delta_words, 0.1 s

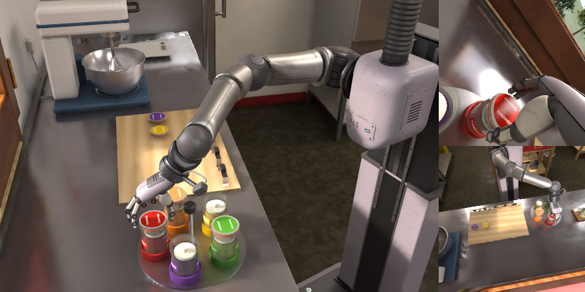R -144 687 764, 0 100 0, -98 0 -20, 63, tips 12 2 105, 20 77 106, 5 78 105, -8 35 48. Base. Camera 1658, 0 55 84, 100 0 0

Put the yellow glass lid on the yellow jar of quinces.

R up 3 away 1 open 2t501498500i500501500m500501500r500498504 B500500500
